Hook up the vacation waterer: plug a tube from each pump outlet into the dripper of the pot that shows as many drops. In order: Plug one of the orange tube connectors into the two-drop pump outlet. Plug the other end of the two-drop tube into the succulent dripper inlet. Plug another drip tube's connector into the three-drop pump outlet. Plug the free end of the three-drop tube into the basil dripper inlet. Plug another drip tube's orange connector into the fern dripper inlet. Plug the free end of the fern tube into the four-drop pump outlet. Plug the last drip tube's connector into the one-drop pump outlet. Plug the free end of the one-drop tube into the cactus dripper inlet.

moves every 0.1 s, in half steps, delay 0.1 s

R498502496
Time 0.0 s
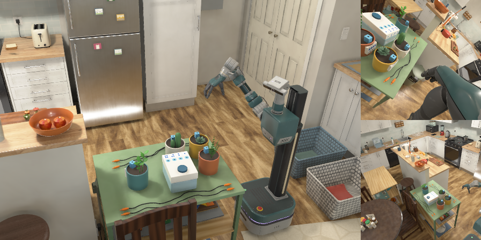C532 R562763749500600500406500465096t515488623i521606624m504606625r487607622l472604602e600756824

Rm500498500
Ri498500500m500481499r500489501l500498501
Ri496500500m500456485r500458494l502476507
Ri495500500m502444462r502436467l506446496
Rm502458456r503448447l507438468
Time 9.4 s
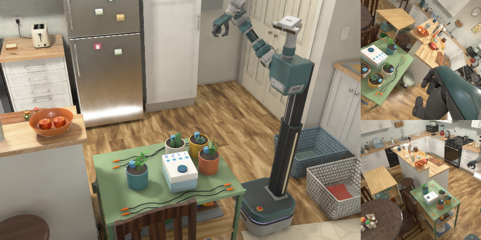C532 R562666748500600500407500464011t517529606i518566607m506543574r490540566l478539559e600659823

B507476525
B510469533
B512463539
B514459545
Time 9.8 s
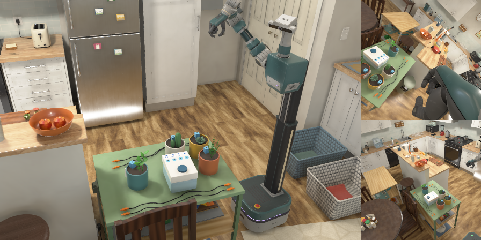C532 R555666748500600500410500457011t517529606i518566607m506543574r490540566l478539559e589659825

B515458548
B514457548
B513457545
B512459543
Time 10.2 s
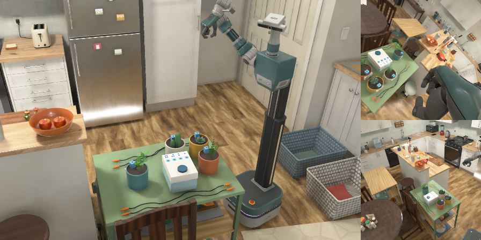C532 R544666744500600500417500444011t517529606i518566607m506543574r490540566l478539559e568660829

B511463539
B510470533
B508477525
B505485517
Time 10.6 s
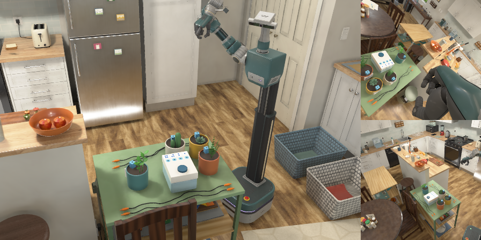C532 R535667741500600500424500435011t517529606i518566607m506543574r490540566l478539559e549660828

B502493508
B500496505
B499490511
B500480523
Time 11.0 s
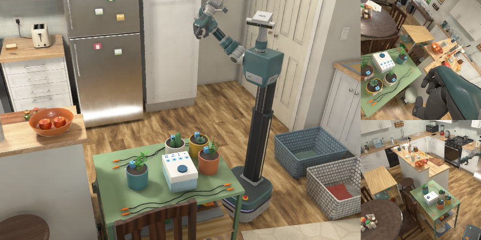C532 R535666740500600500426500433011t517529606i518566607m506543574r490540566l478539559e544660827

B501471533
B502464540
R498500502 B502459546
B503456551
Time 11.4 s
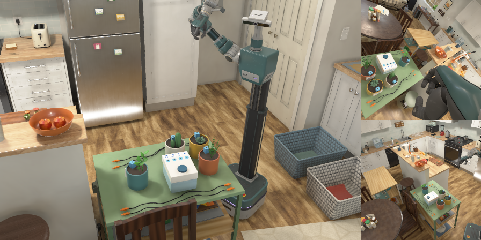C532 R530666739500600500433500426011t517529606i518566607m506543574r490540566l478539559e532660826

B503455553
B503455552
B503457549
B503462544
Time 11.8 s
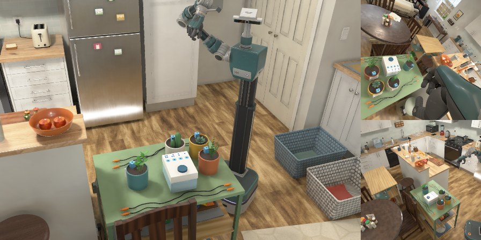C532 R525666734500600500447500415011t517529606i518566607m506543574r490540566l478539559e509660820

B502468538
B501475530
B500482521
B500491510
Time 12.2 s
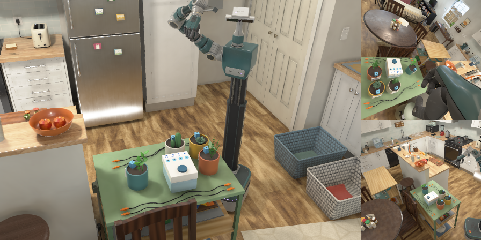C532 R523666731500600500456500410011t517529606i518566607m506543574r490540566l478539559e499659815

B501496505
B502492510
B503482522
B505472534
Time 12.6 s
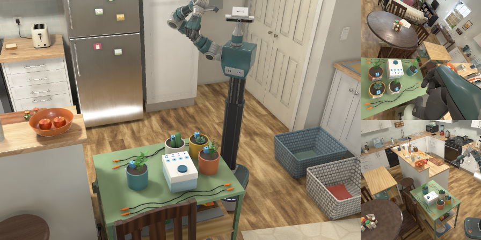C532 R524666730499600500458500409011t517529606i518566607m506543574r490540566l478539559e497660814

B508465542
B509459548
B510456553
B510456555
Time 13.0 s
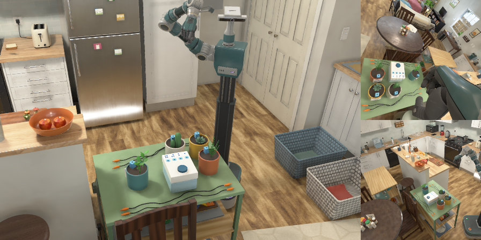C532 R518666723500600500470500404011t517529606i518566607m506543574r490540566l478539559e483660804

B510457554
B510460551
B509464545
B507470537
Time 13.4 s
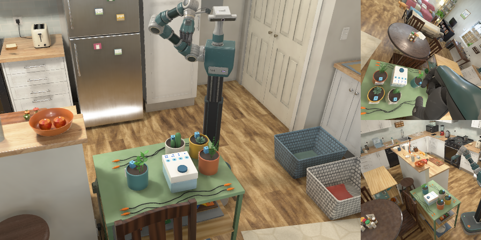C532 R516666714500600500486500401011t517529606i518566607m506543574r490540566l478539559e469660788

B504477528
B502486518
B501494508
B501495506
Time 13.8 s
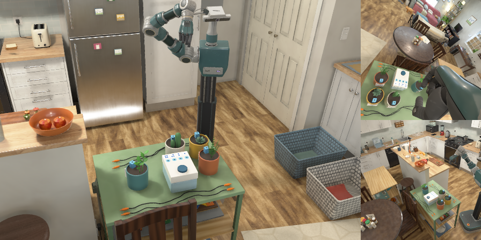C532 R515666710500600500494500400011t517529606i518566607m506543574r490540566l478539559e462659778

B502489513
B504479524
B506470533
B507463540
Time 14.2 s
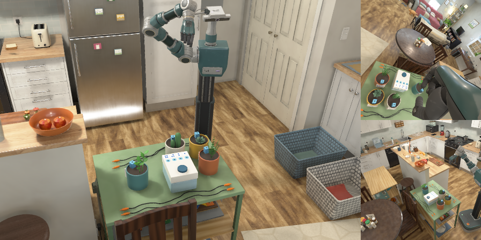C532 R516666706500600500500500400011t517529606i518566607m506543574r490540566l478539559e456660770

B508458545
B509455549
B510455550
B509456550
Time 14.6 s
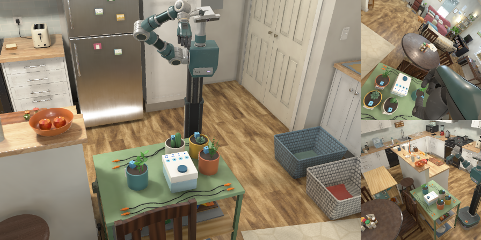C532 R512666697500600500515500401011t517529606i518566607m506543574r490540566l478539559e445660752

B509459547
B508463543
B507468536
B505475529
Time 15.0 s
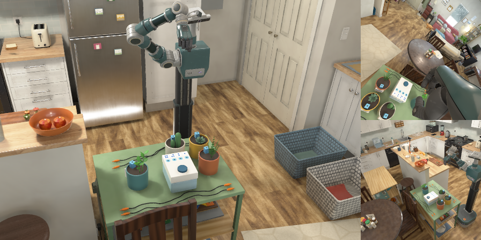C532 R513666689500600500528500404011t517529606i518566607m506543574r490540566l478539559e439660735

B503483520
B501491510
hold
hold
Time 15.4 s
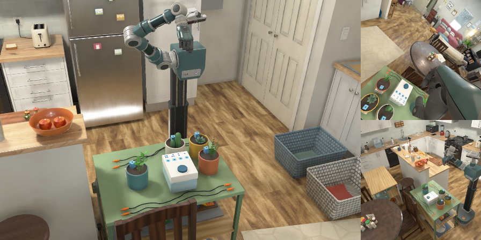C532 R513666687500600500532500405011t517529606i518566607m506543574r490540566l478539559e437659730

hold
hold
hold
hold
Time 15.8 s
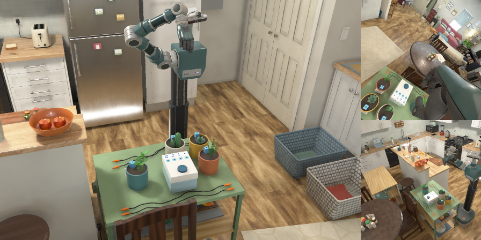C532 R513666688500600500531500405011t517529606i518566607m506543574r490540566l478539559e437660730

hold
hold
hold
hold
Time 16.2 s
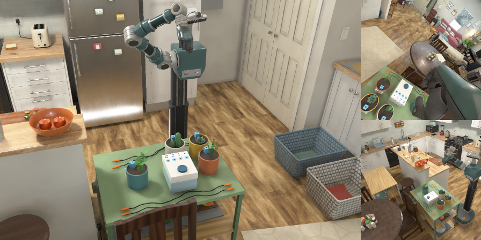C532 R513666687500600500531500405011t517529606i518566607m506543574r490540566l478539559e437660730

hold
R504502502500502498500
R508506500502504494500
R514510501504504492500
R520512501507506488500
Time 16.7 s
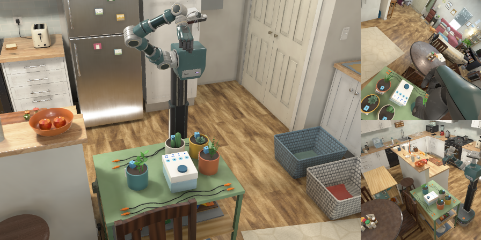C532 R514667687503600502530501404011t517529606i518566607m506543574r490540566l478539559e437661729

R524516499507510484500
R528520498509512482500
R532524498513514479500e496510494
R536526498515516475500e496510494
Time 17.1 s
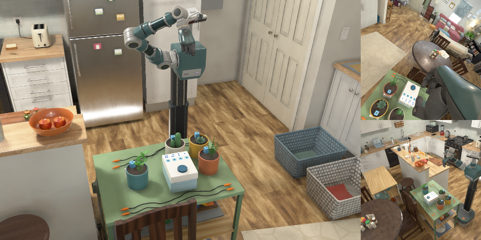C532 R519671686513599506524503403011t517529606i518566607m506543574r490540566l478539559e437662728

R538528498518518473500e497514488
R540532498522520471500e497516486
R544534498526524467500e497518486
R546536499530528466500e497520484
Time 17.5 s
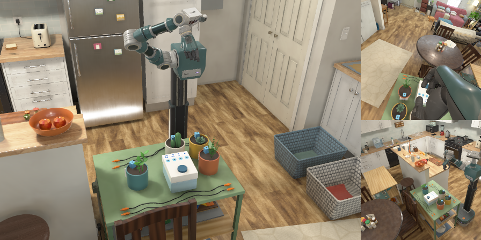C532 R528677686534593517512513402011t517529606i518566607m506543574r490540566l478539559e437664726

R546536499532530466500e495522484
R546538501536532464500e495522484
R548540503542534462500e495524484
R546540503546536463500
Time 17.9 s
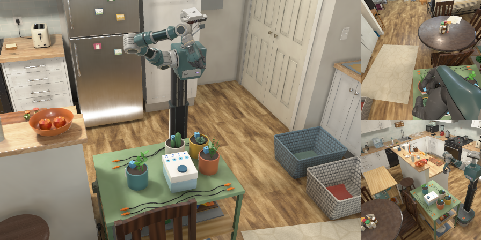C532 R539685685561575527496536407011t517529606i518566607m506543574r490540566l478539559e436668722

R544540500550538463500
R542542500556542463500
R538544502562544465500
R534544502566546466500
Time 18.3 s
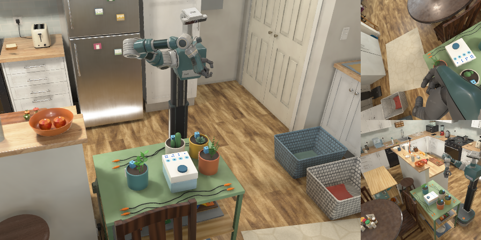C532 R549693685586543527487571431011t517529606i518566607m506543574r490540566l478539559e436674718

R530546500568548468500
R526548499574548470500
R524550501578548470500
R520552501580548472500
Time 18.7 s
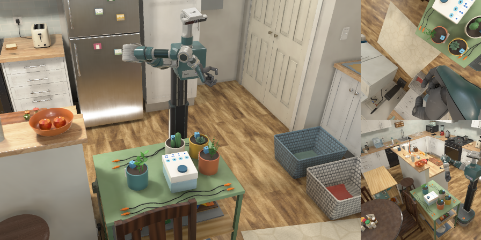C532 R557703683600507502494599488011t517529606i518566607m506543574r490540566l478539559e435682714

R514554503584548475500
R510558503587548477500
R506560504587548479500e493536490
R504560506589546479500e493538490
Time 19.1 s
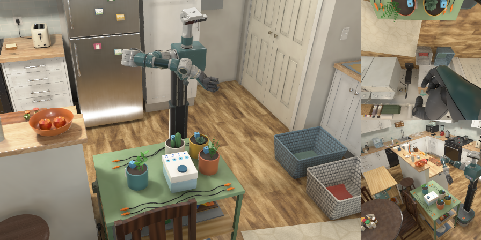C532 R560715682594498466519585548011t517529606i518566607m506543574r490540566l478539559e434688712

R502562508589546479500e492536492
R499562512589546481500e490534493
R497562516591544483500e490536493
R495560518589542483500
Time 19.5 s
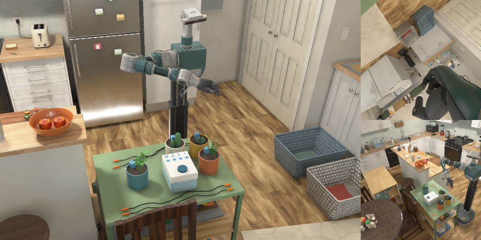C532 R559728682580515442548542577011t517529606i518566607m506543574r490540566l478539559e433692711

R495558518587540483500
R493556520585540483500
R491552520581540482500
R491548522577538482500e490536499
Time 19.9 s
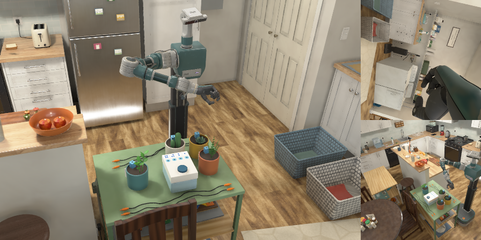C532 R556744685563551441576477561011t517529606i518566607m506543574r490540566l478539559e431700710

R491546522573536482500e494528500
R491542520571534484500e492526502
R491540520567532484500e494526502
R489536517563532485500
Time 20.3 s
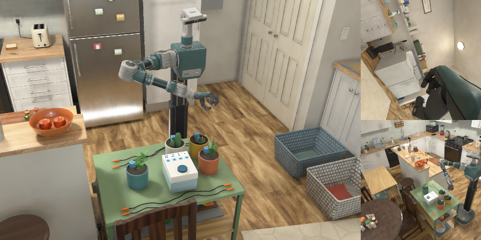C532 R554754690556572460582445516011t517529606i518566607m506543574r490540566l478539559e430705710

R489532515557530487500e490520503
R489530513551528487500e492520504
R491528516547526487500e496516502
R491524514541524488500
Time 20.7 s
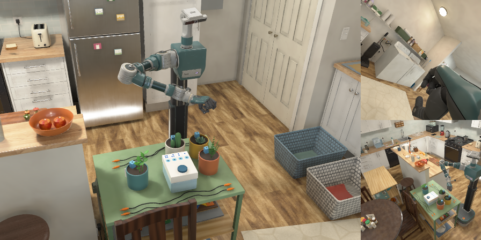C532 R551762693558579479574439473011t517529606i518566607m506543574r490540566l478539559e429709710

R491520510536522492500
R491516510531520492500e494508504
R493514510524516493500e498504502
R496512508520512495500e498504502
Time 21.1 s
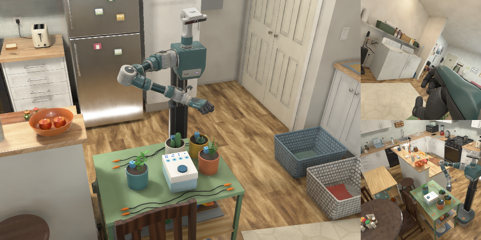C532 R549766695561579491563445446011t517529606i518566607m506543574r490540566l478539559e428712711

R496508506516510495500
R498506504510508497500
R500502504
hold
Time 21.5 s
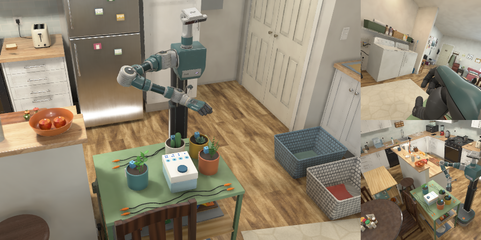C532 R548768696563578495558449436011t517529606i518566607m506543574r490540566l478539559e427713711

hold
hold
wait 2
R500496506
R500496508
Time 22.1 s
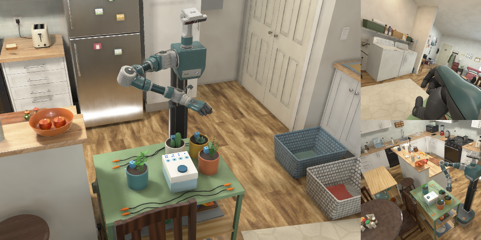C532 R548768696563578495558449436011t517529606i518566607m506543574r490540566l478539559e427713711

hold
hold
R515508517502500502500
R530520536504502502500
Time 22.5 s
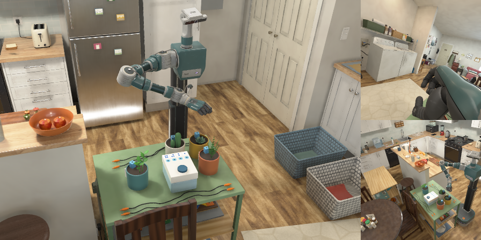C532 R549768698562578495558450436011t517529606i518566607m506543574r490540566l478539559e429713710

R541532552504504504500e556518465
R543544562506506506500e570524460
R528562566510510509500e564542467
R510576565512512509500e551558479
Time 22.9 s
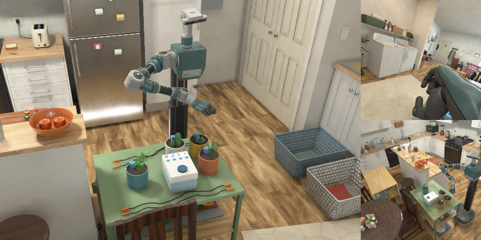C532 R556778710559581496557456431011t517529606i518566607m506543574r490540566l478539559e443719702

R493584560513512511500e541562490
R481588555515512513500e528560498
R471588550515514513500e514564507
R467588544517514511500e491576522
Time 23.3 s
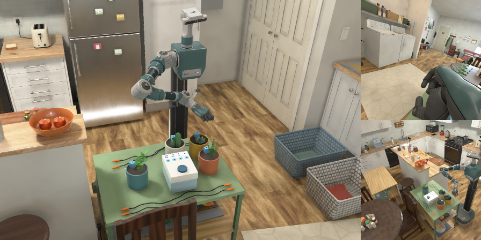C532 R553795721552585500553467422011t517529606i518566607m506543574r490540566l478539559e449729701

R458586536519516513500e474568529
R446582527521518513500e468548528
R437568509521518513500e446528535
R434552492521516511500
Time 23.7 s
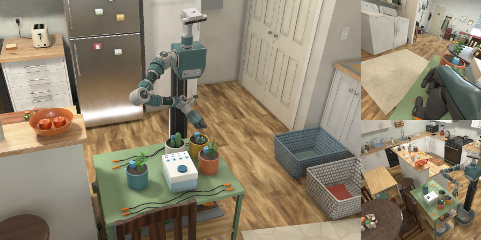C532 R540815727544590508544487411011t517529606i518566607m506543574r490540566l478539559e442745708

R441542487520514509500
R455540487516512507500
R476538493510506505500
R494534498504504504500
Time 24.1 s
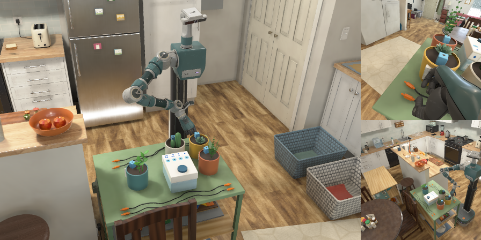C532 R530824725540590515536499407011t517529606i518566607m506543574r490540566l478539559e434745713

R502520502502502502500
hold
hold
R512510507498502500500e516510495
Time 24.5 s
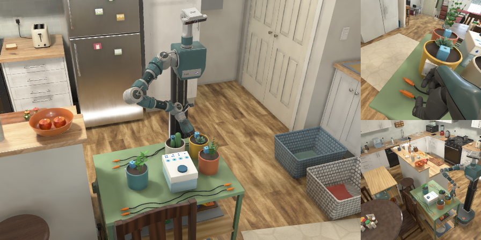C532 R530827725540590516536501407011t517529606i518566607m506543574r490540566l478539559e434746713

R524524507498506500500
R528530510500506500500
R526530507500506500500
R518530507
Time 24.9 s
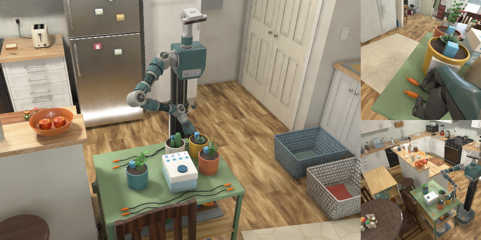C532 R534832726540590514532500405011t517529606i518566607m506543574r490540566l478539559e440751712

R510528505498502500500
R506524504e512512501
R502520502
R502516500
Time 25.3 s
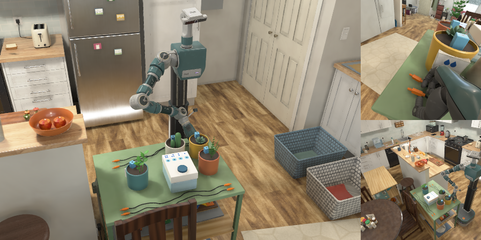C532 R536839726541591513531500405011t517529606i518566607m506543574r490540566l478539559e444756713

R502514502
hold
R500502502
hold
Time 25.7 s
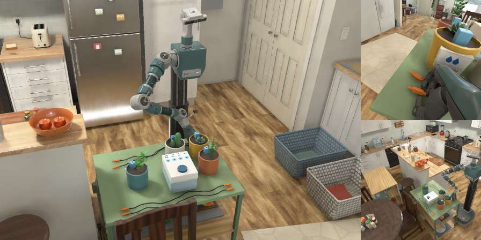C532 R536840726541590513531499405011t517529606i518566607m506543574r490540566l478539559e444757713

Ri499500501
hold
hold
hold
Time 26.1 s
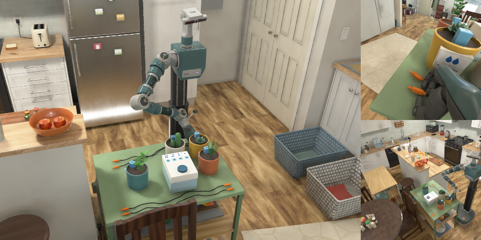C532 R536840726541591513531499405011t517529606i517566608m506543574r490540566l478539559e444757713

Rt500504500i500495500
Rt500505500
Ri501495500
R502502504i501494500
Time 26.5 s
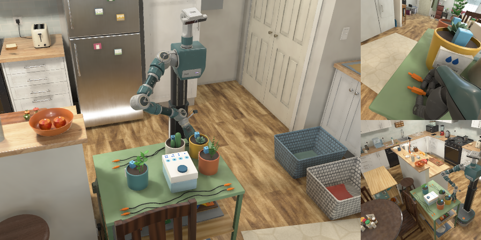C532 R536840726541591512531499405006t517532606i518562608m506543574r490540566l478539559e444757713

Ri501495500
Rt500501500i500494499
Rt500502500i500496499
Rt500500499
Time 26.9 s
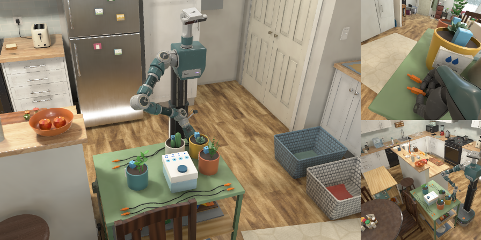C532 R536840726541591512531499405002t517534607i518558608m506543574r490540566l478539559e444757713

Rt501503498i501495497m500500498r500500498l501500499
Rm500500497r500500497l501500498
Ri501495498m500500497l501500497
Rt501504498m500500497r500500497
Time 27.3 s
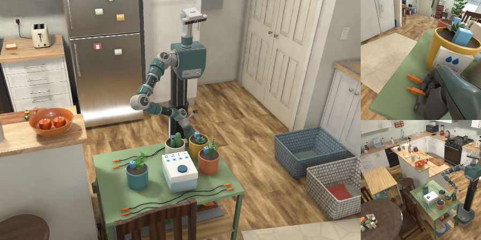C532 R536840726541591512531499405002t518534606i519557607m506543572r490540564l479539558e444757713

Ri501495498m500500497r500500497l500500498
Rt500505498i501494497m500500497r500500497l500500498
Rt500506498i501493497m500500497r500500497l500501498
R500496504t500507497i501492496m500501498r500501498
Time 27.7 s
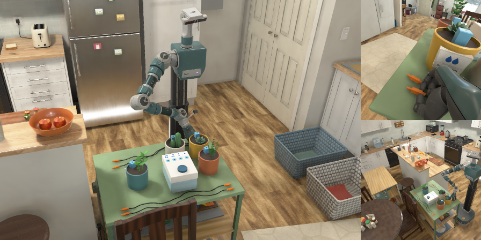C532 R536840726541591512531499405001t518534606i519557608m506543568r490540561l479539555e444757713

R498482504500500502500m500501500
R490470503t501508496i502491496m500500501r500501501l500500501
R474466507500496504500t501509495i502491495e470468498
R451470509498494506500t501510495i502490495r500501500l501500500e454460503
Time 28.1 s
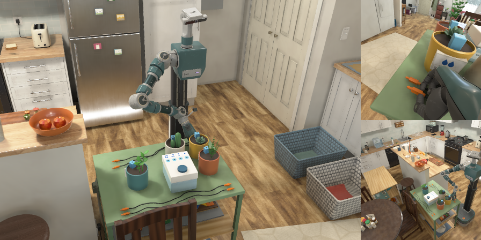C532 R534836726539591513531500405001t518534606i519556608m506544567r490541560l478540555e442755713

R431476512498492508500t501511495m500500499r500501498l500501499e426464526
R415480513497490510500i502489494m500501498l500501498e407462545
R403482515495490510500t501512494i502488493e400456561
R399482514495488510500e402446571
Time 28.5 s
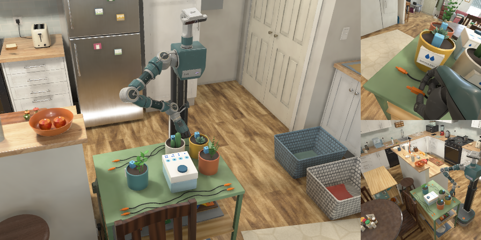C532 R515831729532594513538500407001t517535607i523556609m506544566r490542559l478541553e422745721

R399482514495488512500t502513493i499488492m500500498r500501498l500500499e405440581
R399482510493486512500i501487491
R400478500493484514500t502514492i503486490l500501499
R402472491493482516500
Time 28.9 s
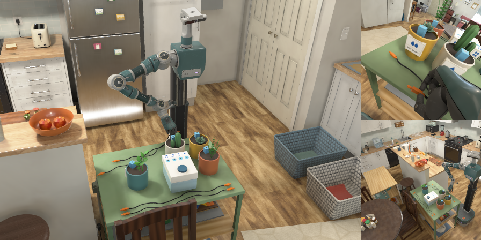C532 R494827730523597511546499411001t517535606i518556609m506545564r490543557l478541552e408734734

R409464479489480517500
R416456467487478521500t502515491i503484489m500501499r499500499l501500499
R426452454485476521500
R437448442483474521500l500500499
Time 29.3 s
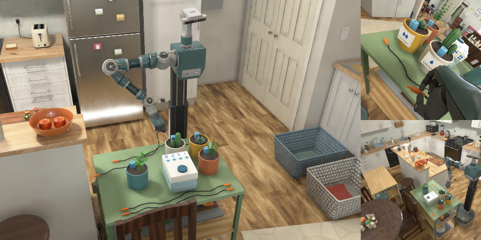C532 R474819724508600506559500420001t518535606i519556609m506545564r490543557l478542552e396718754

R448446435483474521500t502517490i503483487
R458446430483474521500i503482487
R468446426481474519500t502518490i503482486m500499500l501500501
R474446424479474517500i504481486m500499501r500500501
